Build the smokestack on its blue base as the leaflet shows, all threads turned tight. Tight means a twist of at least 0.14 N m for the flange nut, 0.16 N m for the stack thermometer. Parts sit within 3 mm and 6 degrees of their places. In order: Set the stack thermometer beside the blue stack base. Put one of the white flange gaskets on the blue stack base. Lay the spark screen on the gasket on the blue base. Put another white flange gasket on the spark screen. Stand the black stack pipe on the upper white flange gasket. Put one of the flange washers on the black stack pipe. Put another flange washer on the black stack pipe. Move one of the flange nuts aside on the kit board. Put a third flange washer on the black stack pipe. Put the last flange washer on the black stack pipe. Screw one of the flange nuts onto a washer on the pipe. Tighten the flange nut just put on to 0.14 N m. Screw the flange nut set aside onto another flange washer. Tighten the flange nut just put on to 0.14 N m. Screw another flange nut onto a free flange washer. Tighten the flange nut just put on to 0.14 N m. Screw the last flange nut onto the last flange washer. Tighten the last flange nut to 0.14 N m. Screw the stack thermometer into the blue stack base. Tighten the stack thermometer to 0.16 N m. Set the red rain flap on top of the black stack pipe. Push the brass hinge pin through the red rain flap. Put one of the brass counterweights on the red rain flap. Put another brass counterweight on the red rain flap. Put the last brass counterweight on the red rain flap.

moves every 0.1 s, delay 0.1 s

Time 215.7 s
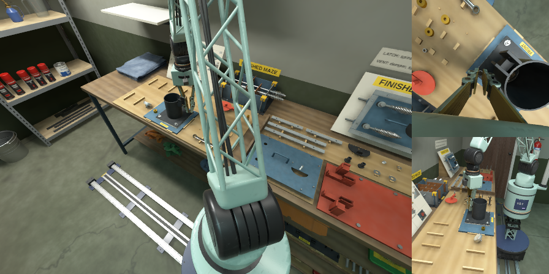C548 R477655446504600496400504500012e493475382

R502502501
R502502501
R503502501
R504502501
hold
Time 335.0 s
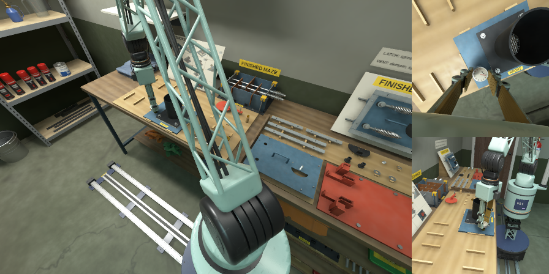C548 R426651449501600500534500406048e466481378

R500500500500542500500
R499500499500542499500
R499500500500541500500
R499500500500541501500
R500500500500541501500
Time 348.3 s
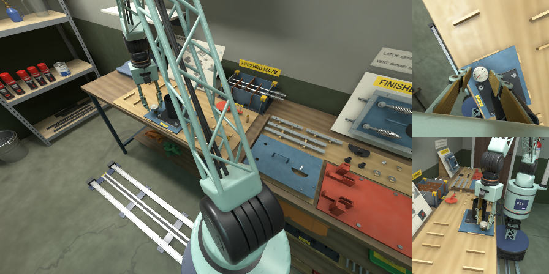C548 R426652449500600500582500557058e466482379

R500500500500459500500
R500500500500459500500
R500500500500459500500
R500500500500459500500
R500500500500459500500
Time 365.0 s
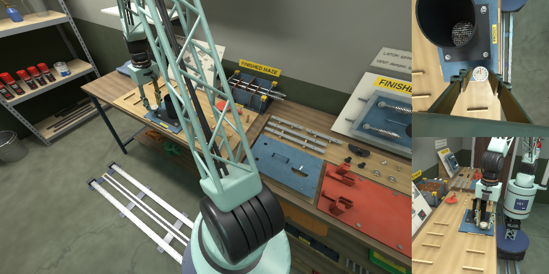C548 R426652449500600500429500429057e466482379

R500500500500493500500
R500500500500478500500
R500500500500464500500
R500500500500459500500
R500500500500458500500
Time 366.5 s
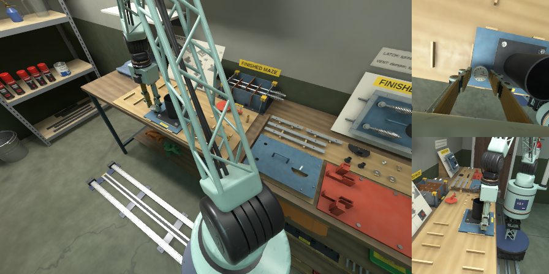C548 R426652449500600500593500463057e466482379

R500500500500458500500
R500500500500462500500
R500500500500477500500
hold
hold
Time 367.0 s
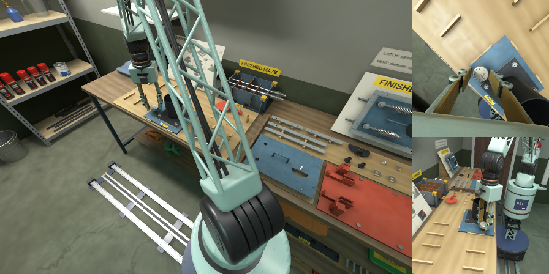C548 R426652449500600500599500514057e466482379

R500500500500500500488
hold
hold
hold
R499500500500504500500
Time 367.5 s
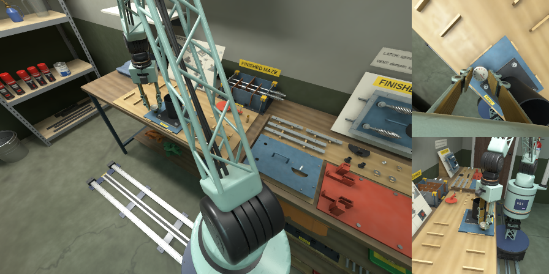C548 R426652449500600500599500514048e466482379

R499500500500519500500
R499500500500535500496
R499500500500542500500
R499500500500543500500
R499500500500543500500
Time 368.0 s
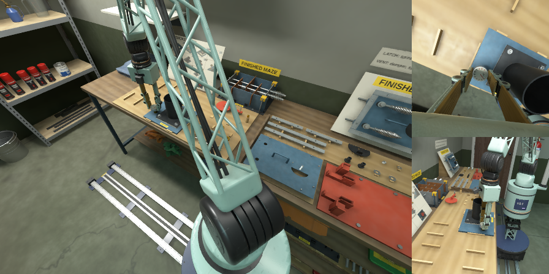C548 R426652449500600500591500459048e466482379

R499500500500543500500
R499500500500543500500
R499500500500544500500
R499500500500544500500
R499500500500543500500
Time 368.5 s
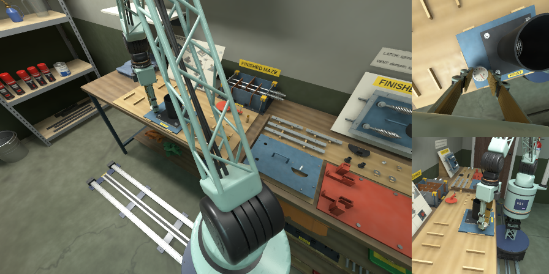C548 R426652449500600500535500406048e466482379

R499500500500543500500
R499500500500543500500
R500500500500543501500
R500500500500543501500
R500500500500537500500
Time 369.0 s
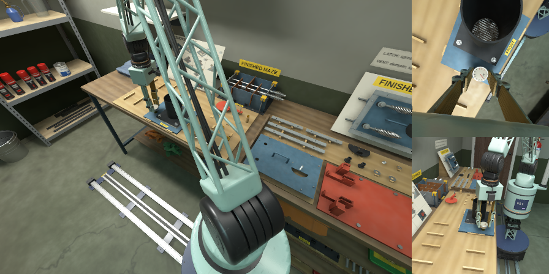C548 R426652449500600500460500409048e466482379

R499500500500529500500
R499500500500520500500
R499500500500514501500
R499500500500508500500
R500500500500504500500
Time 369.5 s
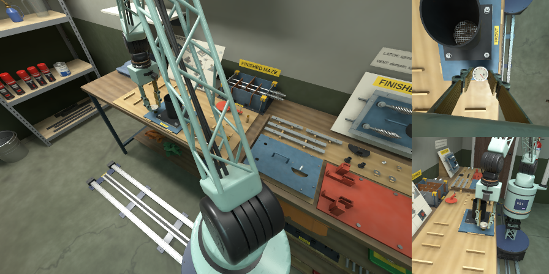C548 R426652449500600500432500427048e466482379

hold
hold
R500500499500501500510
R500500499500501500509
hold
hold
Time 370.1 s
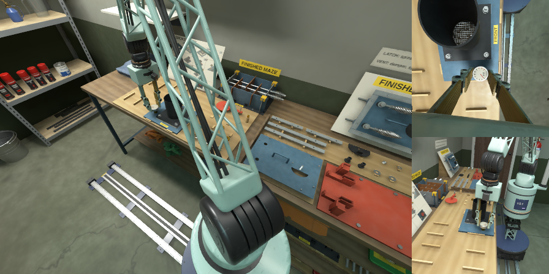C548 R426652449500600500431500427051e466482379

hold
hold
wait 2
R501487502
R503474505500498500477
R509470513500488500500
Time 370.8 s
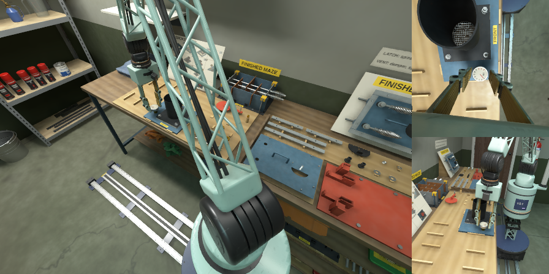C548 R426649449500600500431500428057e468479377

R515479522499477500500
R522490530499469500500
R526497533500466500500
R530501530501464500500
R533502525501464500500
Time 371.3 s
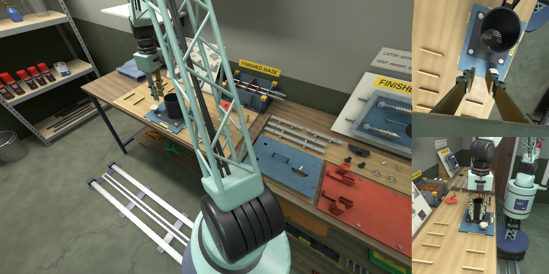C548 R436641462500600499472499404034e475481382

R537502518501464500500
R539501513501464499500
R543500507501464499500
R547500504501464499500
R549502502500465499500
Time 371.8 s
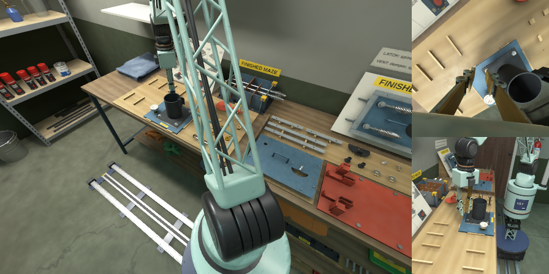C548 R456642470500600500537500407034e487480386

R545501500500465499500
R541500498500464499500
R539500496500463499500
R540501495500464499500
R542501494500464499500
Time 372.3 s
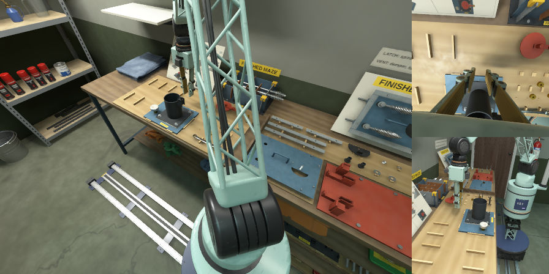C548 R477642470499600500583501444034e497477386

R543500493500464499500
R544500493500464499500
R544501493500464498500
R543501493500464498500
R542501494500465499500
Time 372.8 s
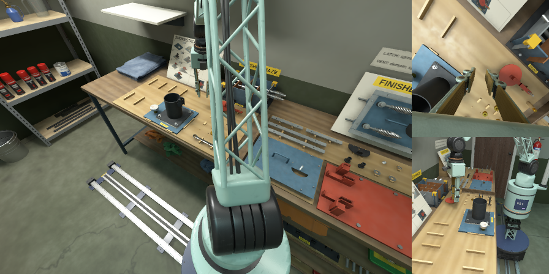C548 R502643466499600500599501513034e512473384

R542501494500465499500
R542500494500465499500
R541500493500466498500
R538502494500468498500
R531505495500471498500
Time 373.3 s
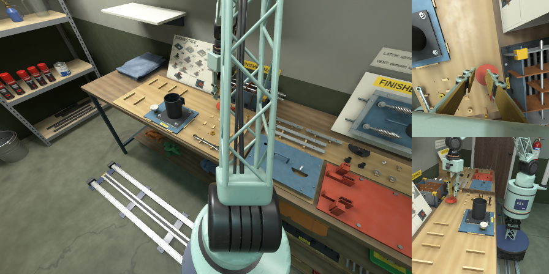C548 R523643463499600500572500569034e524472382

R520509497499480499500
R511513499
R504511500500499498500
R502507500
R500503499
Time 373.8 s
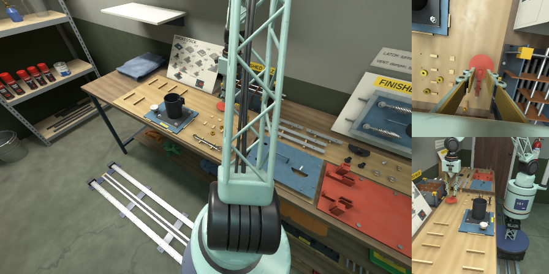C548 R531648462500600500554500584034e527474385

hold
hold
R500500500
hold
hold
R501509500
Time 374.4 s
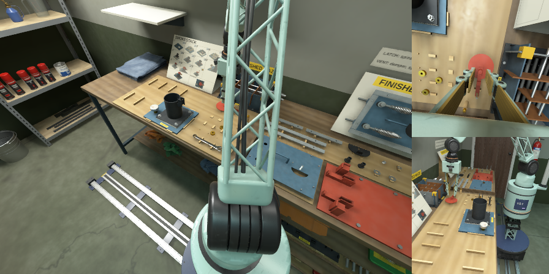C548 R531649462501600500554500584034e527474385

R501518500
R501521500
R500514499
R500507499
R500503500
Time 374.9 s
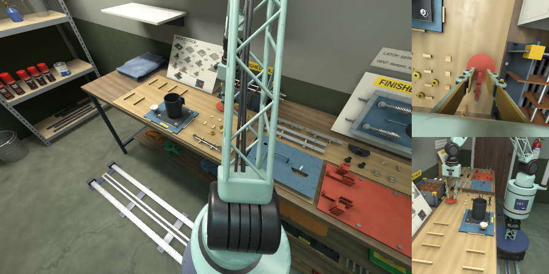C548 R532656462501600500554500584034e527478390

hold
R500500500500500501475
R500500500
R501500500500500500500
hold
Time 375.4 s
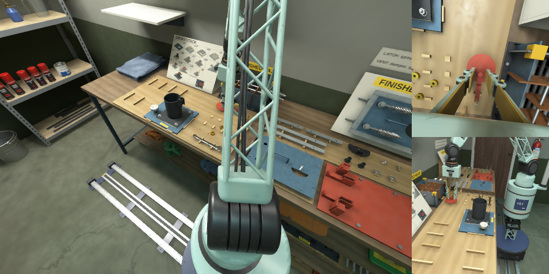C548 R532656462500600500554500584021e528478390

R500500500
hold
hold
hold
R500487500
R498473500
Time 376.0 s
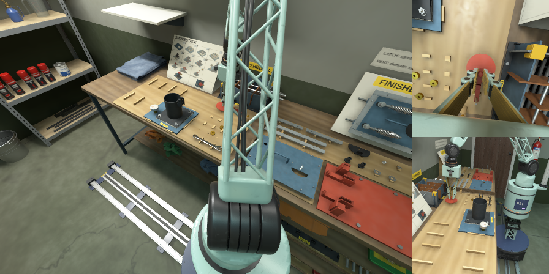C548 R532656462500600500554500584015e528478389

R493455498
R484447496
R470448491498500501500
R458457488497500502500
R449470486496500502500
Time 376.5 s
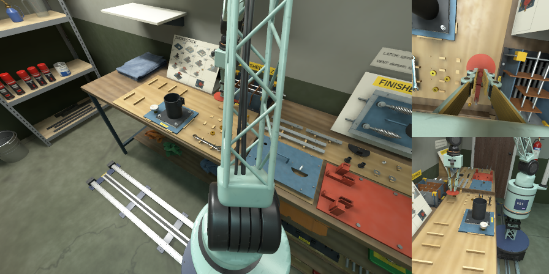C548 R523633459500600500555501584015e521466374

R443476484496500502500
R441480483496500503500
R441480483496500504500
R441481483496499504500
R440481483496500504500
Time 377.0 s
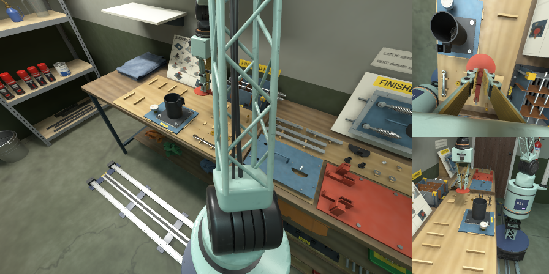C548 R494621450497600494555507583015e508461365

R441481483497500503500
R442482483497500504500
R445490484497500504500
R452499487496500504500
R470508492
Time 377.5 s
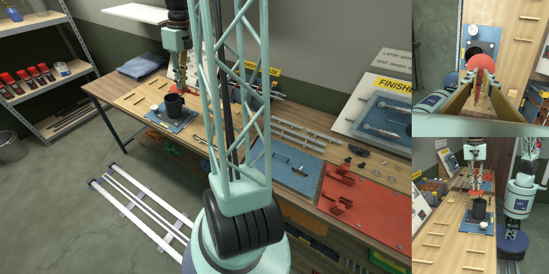C548 R465614441494599489554512583015e497460360

R488512497
R498510499
R500506500
hold
hold
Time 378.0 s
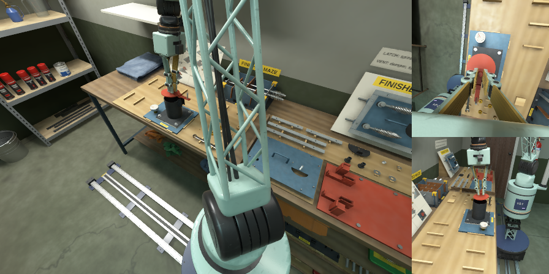C548 R459618440492599487554515583015e495461363

hold
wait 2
R500500500
R500502501
R501503501500499500500
R501504500
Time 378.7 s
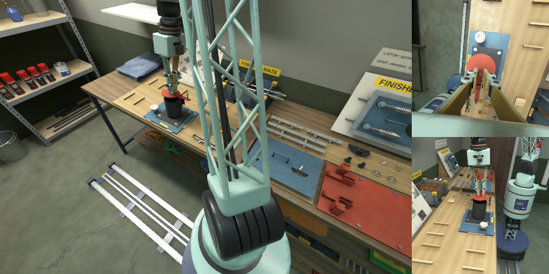C548 R459619440492599487554515583015e495462363

R501503500
R501502502
R501500502501500499500
R500501500503500497500
R499502498506500496500
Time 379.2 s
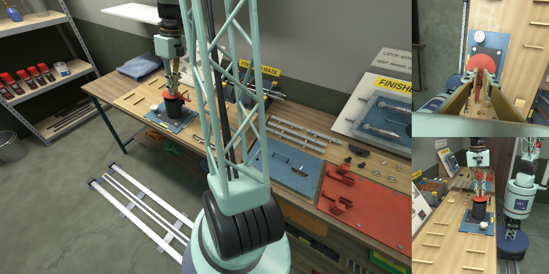C548 R460621440493599488553514583015e494462363

R498503497507500495500
R498503497506500495500
R498504498505500496500
R499504499503500498500
R500504500
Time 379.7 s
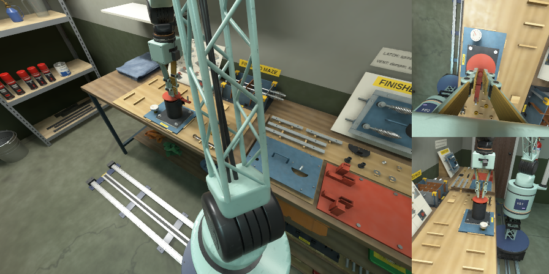C548 R459623439500600499554500584015e491460358

R501504500
hold
R500501500
hold
hold
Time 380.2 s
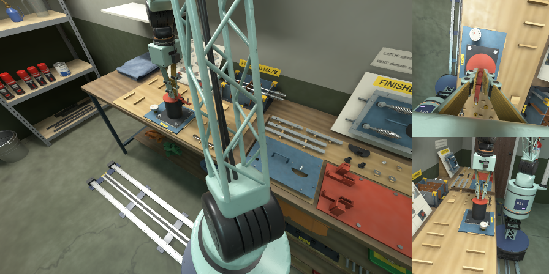C548 R459625439500600500554500584015e491460359

hold
R500500500500500500517
hold
hold
hold
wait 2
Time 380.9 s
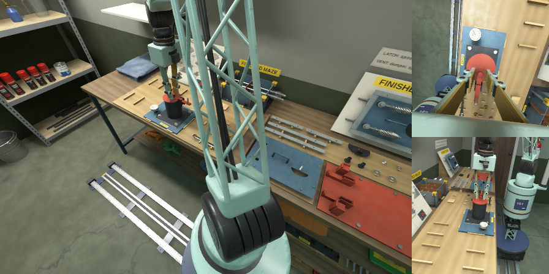C548 R459625439500600500554500584032e491460359

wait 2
R502487499
R507475499500501500496
R526473497500504500500
R545483497500507500500
R560496495499509500500
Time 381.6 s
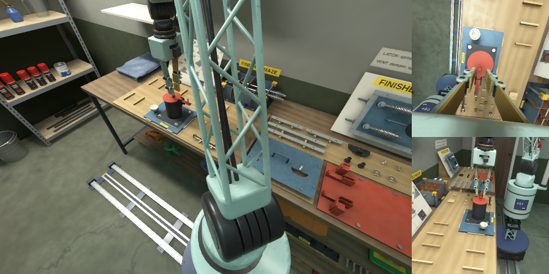C548 R466617439500600500557500582028e498456353

R564505493500510500500
R566511494500510499500
R567510493500510498500
R566510494499510498500
R566511494499510498500
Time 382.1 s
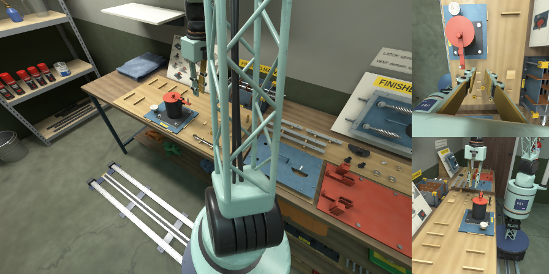C548 R499620436498600500570501571028e514453352

R566511495500510498500
R566511493500510497500
R566511493500510497500
R566511494500510497500
R566513494500511497500
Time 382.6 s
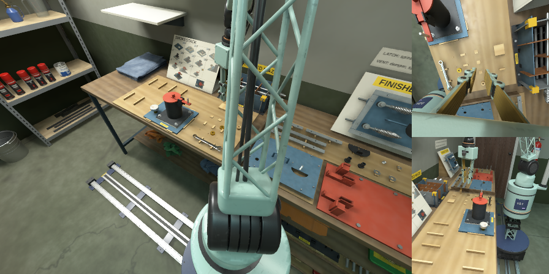C548 R533625433498600500582502557028e530454353

R563517494500512497500
R552530495499509497500
R537540496
R519537498
R507524499
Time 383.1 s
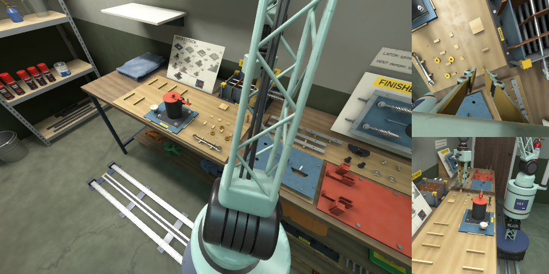C548 R560639431498600499589502545028e543461363

R501512500
R500507501
hold
R499501500
hold
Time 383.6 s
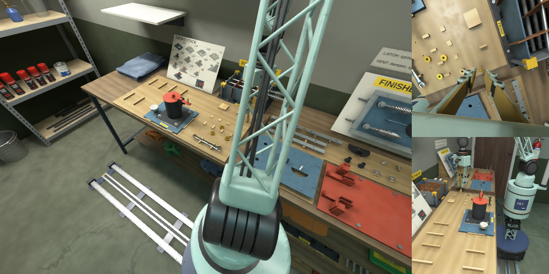C548 R560644431500600500589500545028e543463366

hold
hold
R500509500
R500518500
R500521500
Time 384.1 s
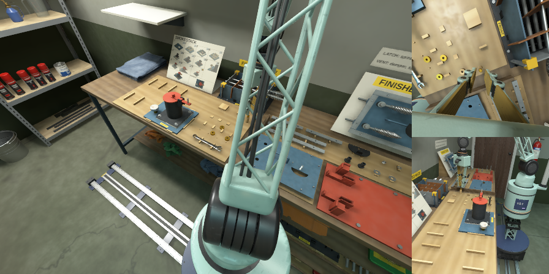C548 R560646431500600500589500545028e544464369

R500514499
R500507500501500500500
hold
R500500500
R500500500500500500472
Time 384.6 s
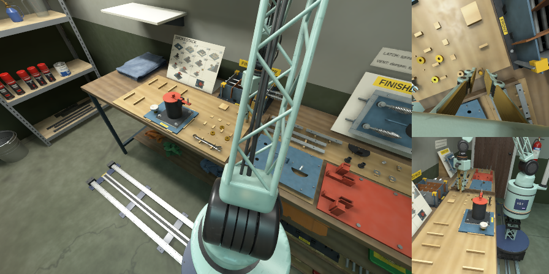C548 R560652431500600500589500545028e545466372

hold
hold
hold
hold
hold
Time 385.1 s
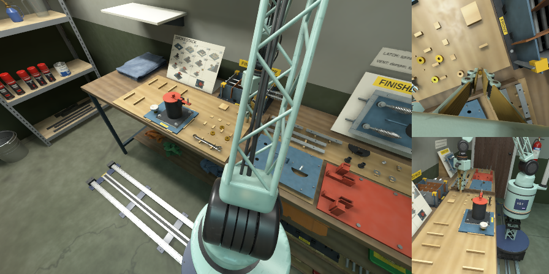C548 R560652431500600500589500545012e545466372

hold
hold
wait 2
R500493500
R500485500
R500474500
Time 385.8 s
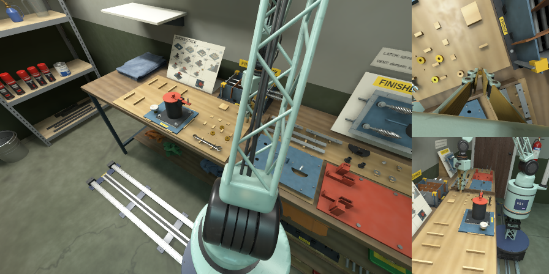C548 R560650431500600500589500545011e544465370

R500469499
R498467497
R494471491499500499500
R481485474493500496500
R468499455486499492500
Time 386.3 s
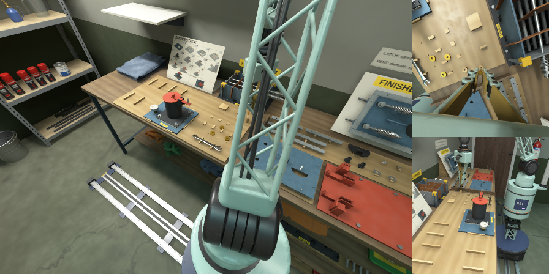C548 R559636429500600500589500545011e541458359

R460509445482499489500
R459510442481499488500
R464508446483499487500
R470504450485498486500
R475501454487498484500
